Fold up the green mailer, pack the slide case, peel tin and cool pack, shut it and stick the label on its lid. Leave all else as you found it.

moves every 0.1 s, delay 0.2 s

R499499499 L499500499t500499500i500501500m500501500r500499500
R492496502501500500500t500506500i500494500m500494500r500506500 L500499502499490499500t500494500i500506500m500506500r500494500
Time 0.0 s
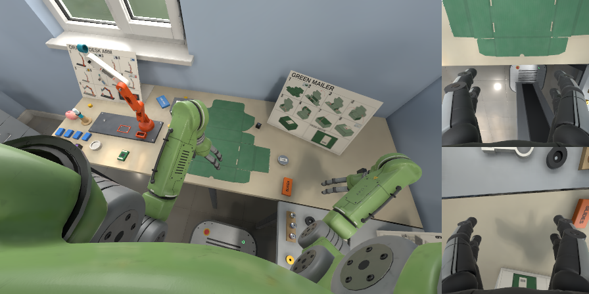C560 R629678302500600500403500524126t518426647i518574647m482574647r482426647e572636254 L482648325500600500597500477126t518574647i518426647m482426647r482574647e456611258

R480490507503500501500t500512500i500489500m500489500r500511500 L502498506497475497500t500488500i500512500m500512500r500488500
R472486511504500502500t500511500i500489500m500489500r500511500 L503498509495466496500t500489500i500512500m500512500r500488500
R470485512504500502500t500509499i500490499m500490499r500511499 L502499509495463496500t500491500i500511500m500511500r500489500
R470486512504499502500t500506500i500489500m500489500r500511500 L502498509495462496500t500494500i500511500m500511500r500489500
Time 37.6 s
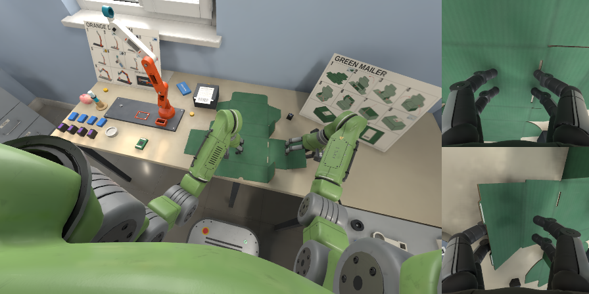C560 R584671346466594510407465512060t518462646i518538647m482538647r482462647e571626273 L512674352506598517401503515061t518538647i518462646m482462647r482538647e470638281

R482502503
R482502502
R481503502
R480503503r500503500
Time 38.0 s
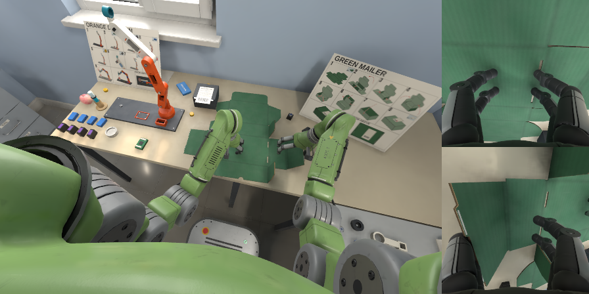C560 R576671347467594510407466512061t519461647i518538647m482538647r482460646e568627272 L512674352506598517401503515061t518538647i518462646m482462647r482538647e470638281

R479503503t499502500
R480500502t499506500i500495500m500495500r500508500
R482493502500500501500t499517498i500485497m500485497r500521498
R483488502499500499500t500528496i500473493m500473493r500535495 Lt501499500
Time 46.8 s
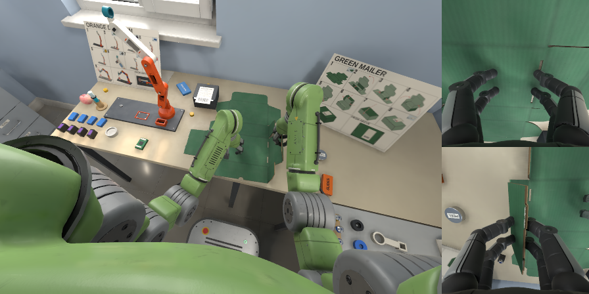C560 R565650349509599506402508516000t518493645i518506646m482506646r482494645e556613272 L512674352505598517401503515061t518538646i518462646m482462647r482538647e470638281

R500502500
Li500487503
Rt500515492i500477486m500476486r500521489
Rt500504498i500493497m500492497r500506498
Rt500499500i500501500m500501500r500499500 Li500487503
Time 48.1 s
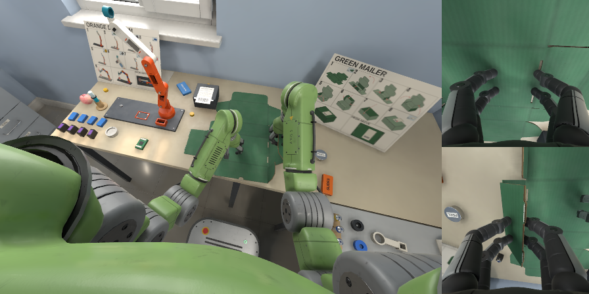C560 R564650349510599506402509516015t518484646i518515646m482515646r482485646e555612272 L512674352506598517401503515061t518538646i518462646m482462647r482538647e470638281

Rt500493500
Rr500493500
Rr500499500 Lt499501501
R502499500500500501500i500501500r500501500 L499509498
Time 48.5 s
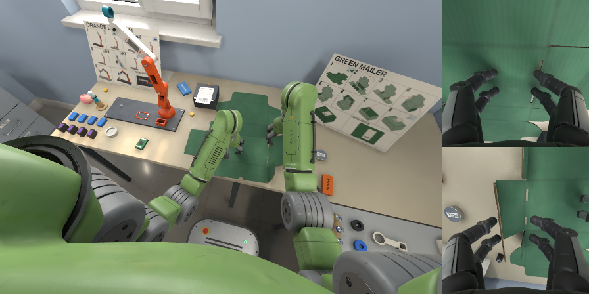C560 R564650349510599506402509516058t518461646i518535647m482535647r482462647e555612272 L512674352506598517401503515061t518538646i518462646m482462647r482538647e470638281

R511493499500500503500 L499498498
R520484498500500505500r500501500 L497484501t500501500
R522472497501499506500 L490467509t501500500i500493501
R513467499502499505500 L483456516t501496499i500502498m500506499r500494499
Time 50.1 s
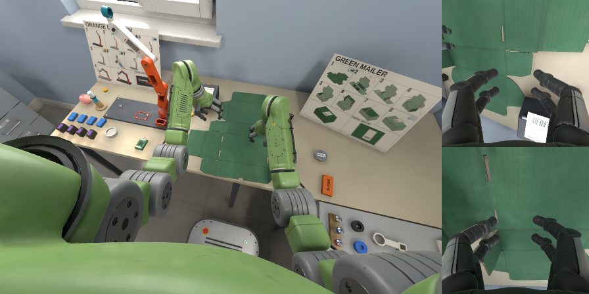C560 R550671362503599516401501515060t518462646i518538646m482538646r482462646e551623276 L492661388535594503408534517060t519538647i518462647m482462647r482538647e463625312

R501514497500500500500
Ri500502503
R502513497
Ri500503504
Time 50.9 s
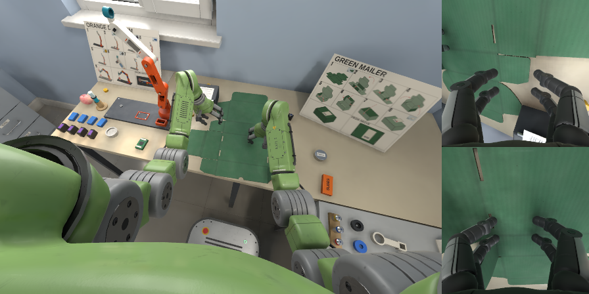C560 R549674364500598517401498515059t518462646i518537645m482538646r482462646e552624277 L493668389535593505408534517060t519538647i518462647m482462647r482538647e463627311

Ri500505504 L509505500
L509503499
Ri500506504 L510503498
L510503498
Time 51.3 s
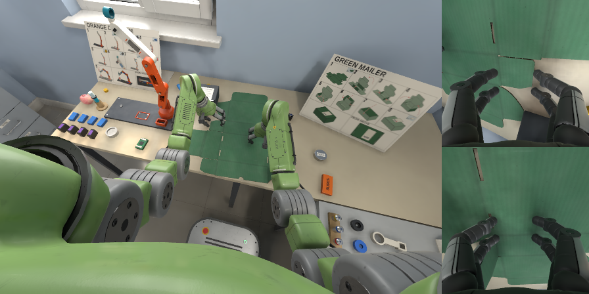C560 R549674364500598518401497514058t518462647i518536646m482538646r482462646e552624278 L495672389535594505407534517060t519538646i518462647m482462647r482538647e464627312

Ri500507504 L510503498
L507502499
Ri500508504 L505499499t500495501
L504493499500500497500t500493501
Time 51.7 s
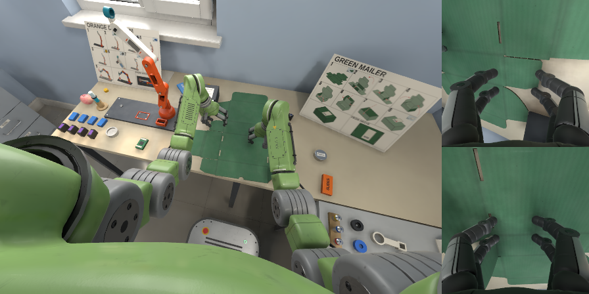C560 R549674364500598518401497514058t518462647i518536646m482538646r482462646e552624278 L499672389534594505407533518064t518542646i518462647m482462647r482538647e466627312

Ri500509503 L505485499500500496500t500491500
Rt500501499i500510503 L508478499499500496500t500488500
L512476498499500495500t500486499
Ri500511503 L516478497499500495500t500484499
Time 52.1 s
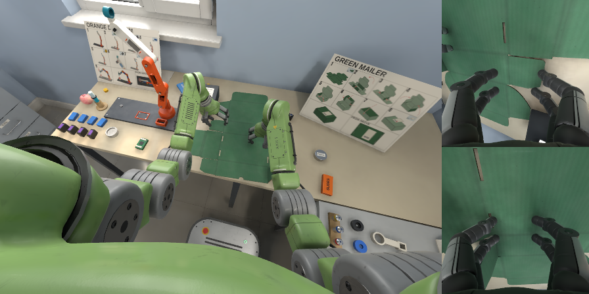C560 R549674364499598517401497514058t518462647i518536646m482538646r482462646e552624277 L499668388536593505408534518068t518546647i518462647m482462647r482538647e466627311

L519483497499500495500t500483498
Ri500512503 L523487496498501495500t500482498
Ri500513503 L519491496t500482498
L496493500499500498500t499484499
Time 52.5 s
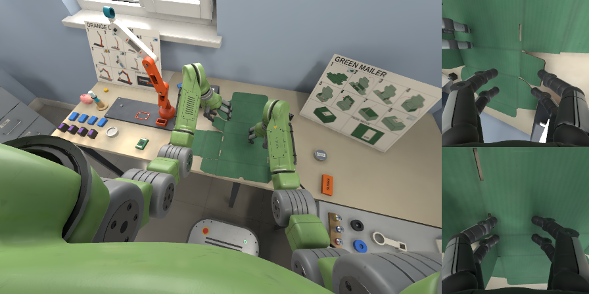C560 R550674364500598518401497514057t518462646i518536646m482538646r482462646e553624278 L504658388540592505409538518066t519545647i518462647m482462647r482538647e467625313

Ri500513503 L471496504500499500500
Ri500513503 L462511505501499502500t500504501
R500516497t500498501 L468532503500499503500t500510501
L482543501500500503500t500511501
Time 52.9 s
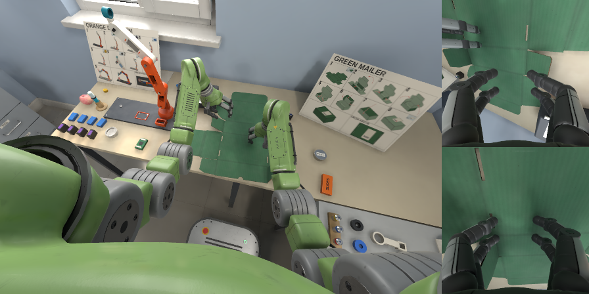C560 R549674364499598517401496514058t518463646i518538646m482538646r482462646e552624277 L501654388540591504410539518048t518526645i518462647m482462647r482538647e465624314

L493541501t500507501
L499525500
L501509500
Rt500498500
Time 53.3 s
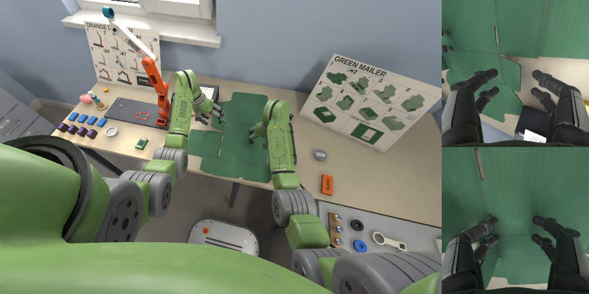C560 R550674364499598517401497514058t518463647i518537646m482538646r482462646e552624277 L493669389537593504408536518059t518537646i518462647m482462647r482538647e462627312

Ri500514503
L502500500
L508501500
L514501499
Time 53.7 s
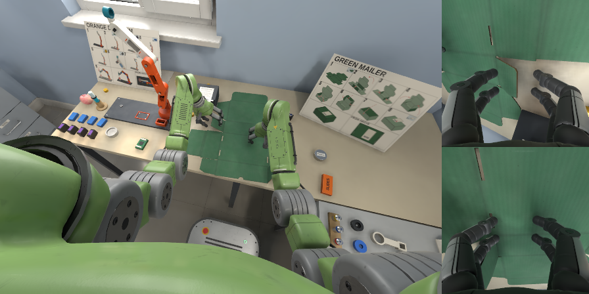C560 R550674364499598517401497514059t518463647i518537646m482538646r482462646e552624277 L493671389537593504408536518060t518538647i518462647m482462647r482538647e462628311

Rt500498501 L519500498
Ri500515503 L521496497
L520485497
L520476498
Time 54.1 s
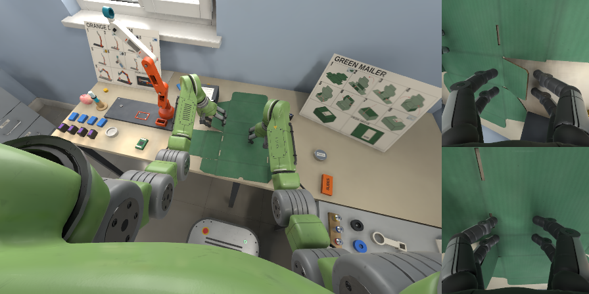C560 R550674364499598517401497514059t518462647i518537646m482538646r482462646e552624277 L498671388537593504408536518060t518538647i518462647m482462647r482538647e464628311

L528474497
Rt500497500i500515503 L536481495
Ri500516503 L541492495
L541506495
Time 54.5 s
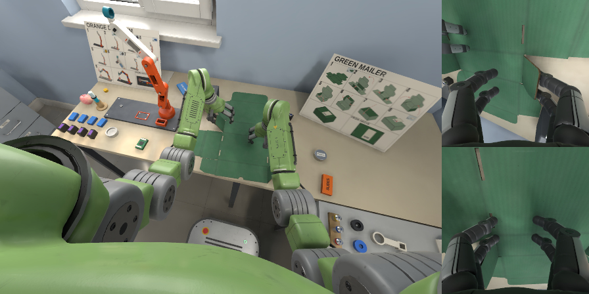C560 R550674364499598517401497514059t518462647i518537646m482538646r482462646e552624277 L507663386537593505408536518060t518538647i518462647m482462647r482539647e468626312

L536521495
Ri500516502 L525525496
Rt500498500i500516502 L502504498t501498499
L480480499
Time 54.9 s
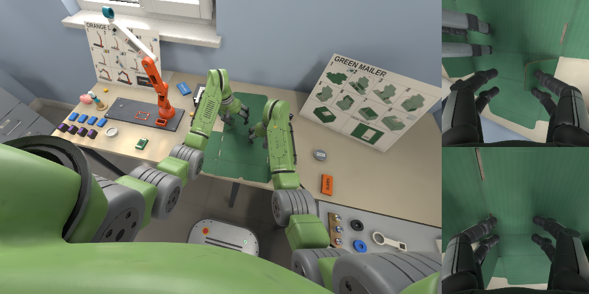C560 R549674364499598517401497514060t518462647i518538647m482538646r482462646e552624278 L524664384536593504408535518061t518539647i518462647m482462647r482538647e475625312

L466470496
R499514497t500498500 L461472490
R499505495 L457477484t500501501
R498497489i500516502 L455484480
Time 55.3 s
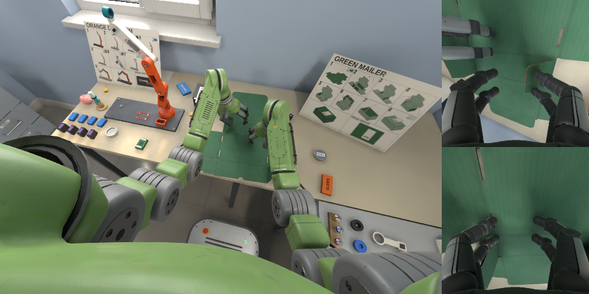C560 R549674364499598517401497514060t518462647i518538646m482538646r482462646e552624277 L519660383537593505408536518059t519537646i518462647m482462647r482538647e473626310

R496495477 L454493475
R495495466t500501500i500506499m500498500r500502500 L456501469
R495496461t500508499i500486498m500489499r500511499 L462508462
R496500465t500501500i500504498m500501500r500501500 L470514458
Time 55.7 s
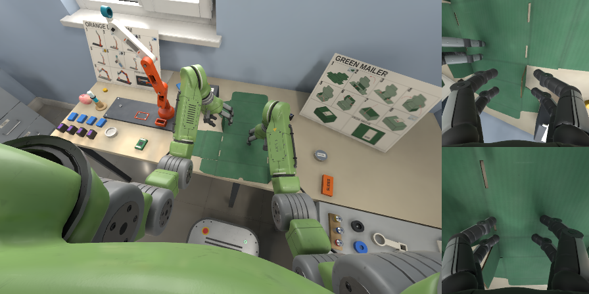C560 R549673358501599517401499515076t518460647i518552649m482538646r482462646e551625271 L501653373537593505408536518060t519538647i518462647m482462647r482538647e465629302

R498507479i500500499m500503500r500498500 L481520456499500501500
R500513493i500499499e500504495 L489524454499500502500e494510450
R500514499t500499500i500489499 L492526453
R501515499i500487500 L494525456
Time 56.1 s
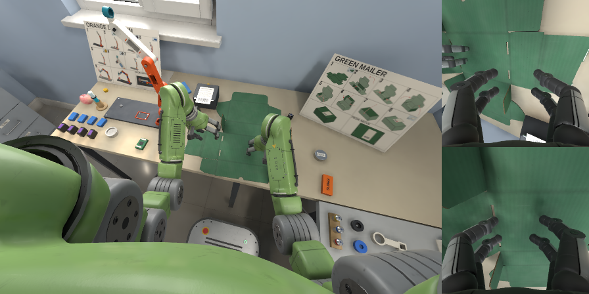C560 R547673346502598518401500515072t518463646i518551647m482535646r482465646e552629260 L488658358537593505408536517060t519538647i518462647m482462647r482538647e459635286

R501515498t500508500i500489501m500490499r500509499 L499526471
Rt500515498i500480500m500480496r500519496 L505524486
Rt500519497i500475499m500477495r500523495 L508516496
Rt500516498i500477499m500488497r500512497 L509506499500500501500
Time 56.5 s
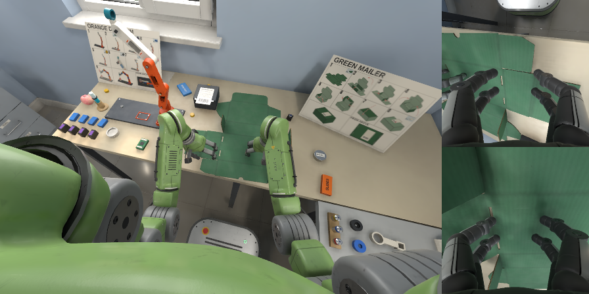C560 R547675347502598518401500515073t518460646i518549645m482537646r482464646e552630262 L486670341536593505408535517060t519538647i518462647m482462647r482538647e458640268

Rt500511498i500482500m500498500r500503500 L510503498t499501500
Rt500508499i500486501m500506502r500494502 L510503498t499501500
Rt500506500i500489501m500509503r500492503 L510504499t499500500
Rt500505500i500491501m500509502r500492502 L510503499
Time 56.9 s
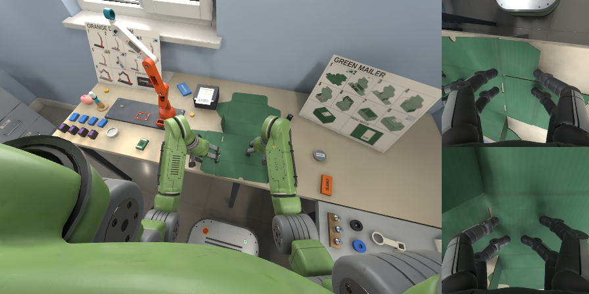C560 R547675347500598517401498515067t518465646i518548645m482518642r482483642e552630261 L489673340534594505407533518060t519539646i518462647m482462647r482538647e458641265

Rt500504500i500493502m500507502r500493502 L508502499t500496501
Rt500503500i500494502m500505501r500495501 L506499500t500493501
Ri500495502m500504501r500496501 L505493500499500496500t500490501
Ri500496502r500497501 L505485500499500495500t500487500
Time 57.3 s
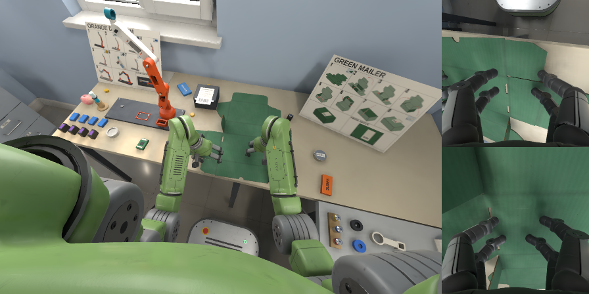C560 R548675347501598518401498515068t518465646i518548645m482527645r482474645e552630261 L492672339533594505407532518067t518545646i518462647m482462647r482538647e459641266

Rt500502500m500503500r500497500 L508478499499500495500t500484500
Rr500498500 L512476499499500495500t500482499
Ri500497502m500502500 L516478498499501495500t500480499
Rr500499500 L520482498499501495500t500478498
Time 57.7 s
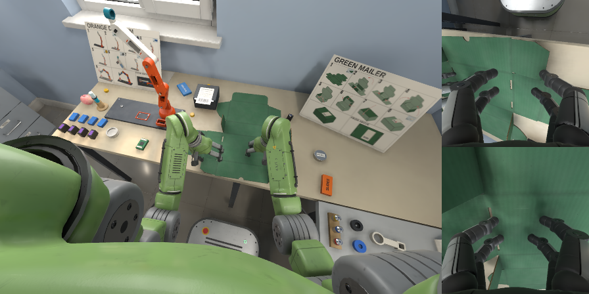C560 R548675347500598517401498515068t518464646i518548645m482531646r482470646e553630261 L493667339537593505408535517070t518548647i518462647m482462647r482538647e459640267

Rt500503500 L523486497499500495500t500477498
L516489499500500496500t500488498
L490485503500500498500t500506501
L467488506500500501500t500511501
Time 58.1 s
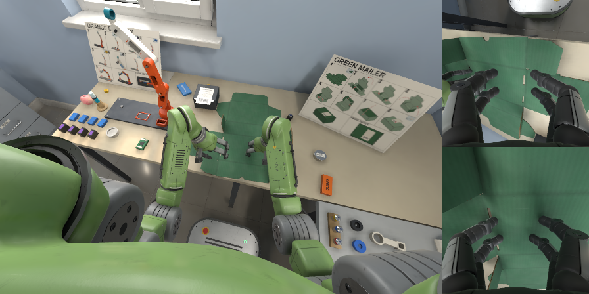C560 R547675347500598518401498515068t518464646i518547645m482532646r482469646e552630261 L500659337541591503410540518051t519529646i518462647m482462647r482538647e459639270

Rr500499500 L462509505500499503500
L469532504500499504500
L482544503501500504500t500502500
L493541501
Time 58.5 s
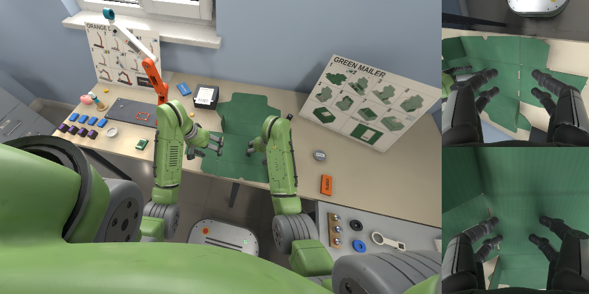C560 R547675347500598518401498515068t518464646i518548645m482532646r482468646e552630261 L490657339540591504410539517058t519536646i518462647m482462647r482538647e458636270

L498525500
hold
L500501500
hold
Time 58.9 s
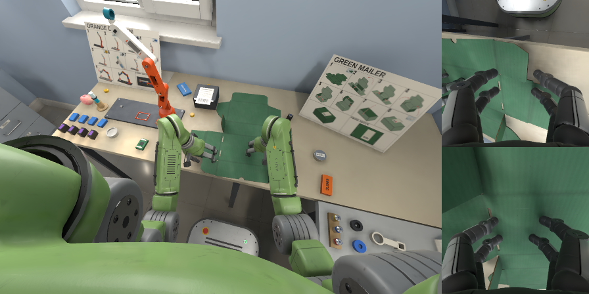C560 R547675347500598517401498515068t518464646i518548645m482532646r482468646e552630261 L485672339538593504409536518060t519538646i518462647m482462647r482538647e458641265

L502501500
L507501499
L514500498
L519499497
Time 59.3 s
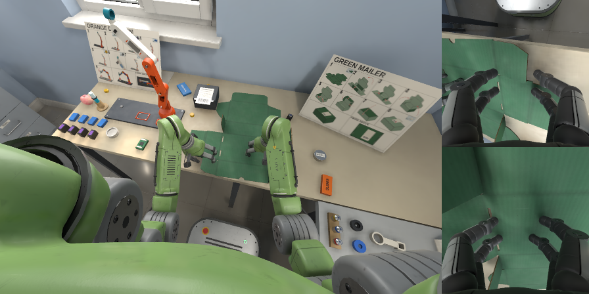C560 R547675347500598517401498515068t518464646i518548645m482532646r482468646e552630261 L485672339537593505408536518060t519538646i518462647m482462647r482538647e458641265

L521496497
L520485496
L520476495
L527475493
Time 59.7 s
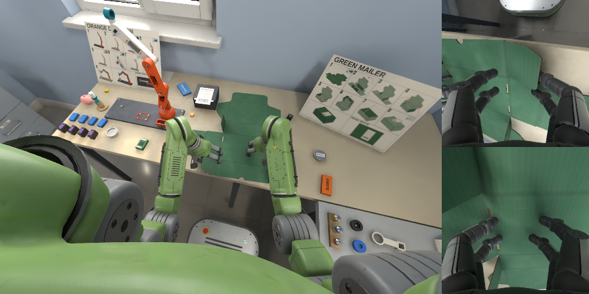C560 R547675347500598517401498515068t518464646i518548645m482532646r482468646e552630261 L492671338537593505408536518061t519539646i518462647m482462647r482538647e458641265

L535480492t500498501
L541492491
L541506492t500497500
L536521494t500496500
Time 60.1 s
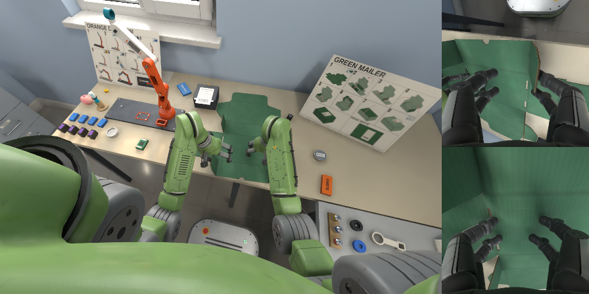C560 R547675347500598517401498515068t518464646i518548645m482532646r482468646e552630261 L504662335537593505408535518062t519540647i518462647m482462647r482538647e460640268

L525524496
L503504501
L482480506t500498499
L469469513t500500499
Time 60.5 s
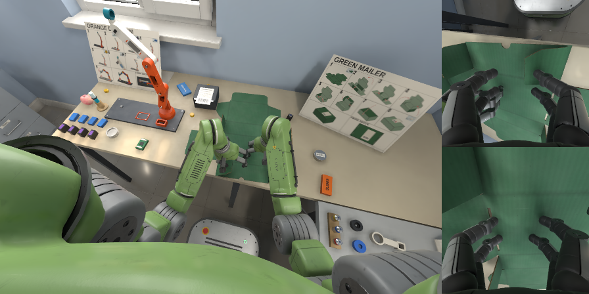C560 R547675347500598517401498515068t518464646i518548645m482532646r482468646e552630261 L518668332536593505408535518059t518537647i518462647m482462647r482538647e461642269

L463470518
L460478524t500502500
L458486529
L457496532
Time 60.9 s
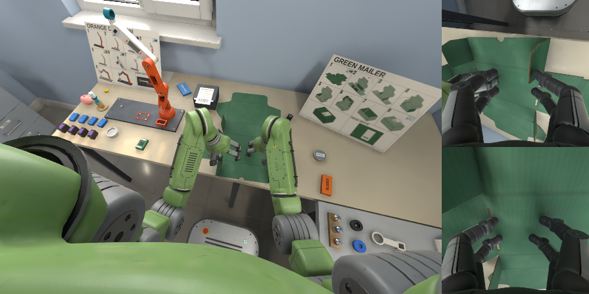C560 R547675347500598518401498515068t518464646i518548645m482532646r482468646e552630261 L508657336537593505408536518058t518536646i518462647m482462647r482538647e461639272

L457504533t500501500
L458509533
L457511533500499502500
L457512532
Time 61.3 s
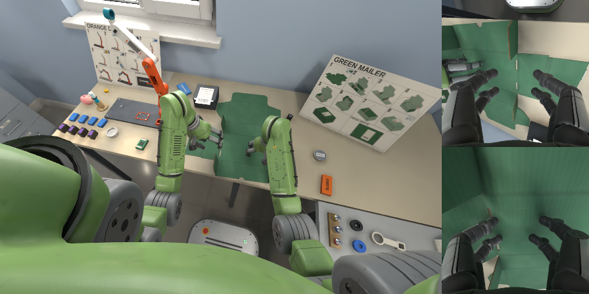C560 R547675347500598518401498515068t518464646i518548645m482532646r482468646e552630261 L490655349538592504409537518059t518537646i518462647m482462647r482538647e459634280

L460515530501500502500
L469524523501500502500
L480532515
L493532507
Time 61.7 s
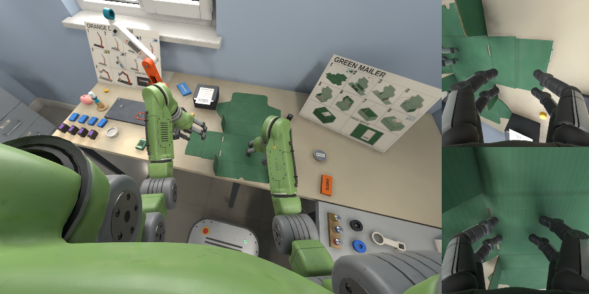C560 R547675347500598517401498515068t518464646i518548645m482532646r482468646e552630261 L473660362537593504408536517060t518538646i518462647m482462647r482538647e455632289

L502526502
L507515500
L509505499
L509503498
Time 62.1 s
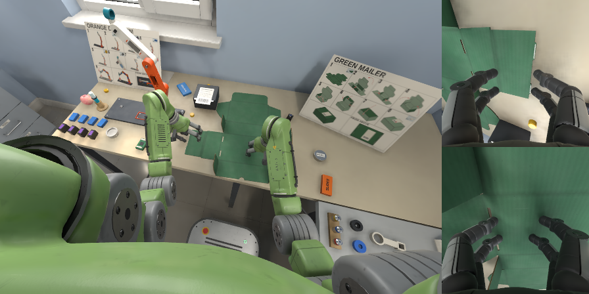C560 R547675347500598517401498515068t518464646i518548645m482532646r482468646e552630261 L468672366536593504408535517060t518538646i518462647m482462647r482538647e454635290

L509503498t500501501
L510503498
L510503498
L507502498
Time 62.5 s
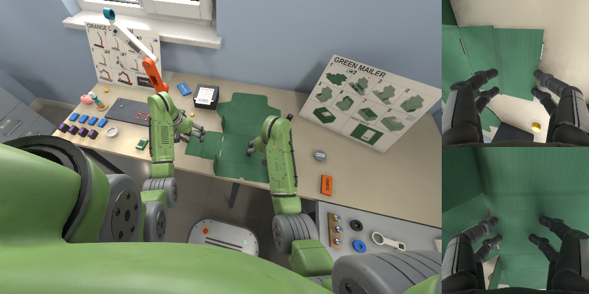C560 R547675347500598517401498515068t518464646i518548645m482532646r482468646e552630261 L471673366535594505407533518061t519539646i518462647m482462647r482538647e455636290

L505499498t500495500
L505491499499500497500t500493500
L505482499499500496500t500491500
L508476498499500496500t500488500
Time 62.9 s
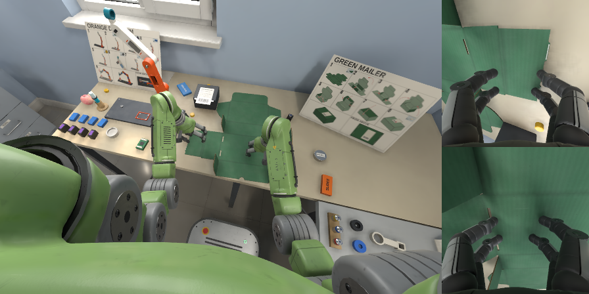C560 R548675347500598517401498515068t518463646i518547645m482532646r482468646e552630261 L473672365534594505407533518066t518544647i518462647m482462647r482538647e456636289

L511475498499500496500t500486499
L515478497499500495500t500485499
L517482497499500495500t500484499
L520486497t500483498
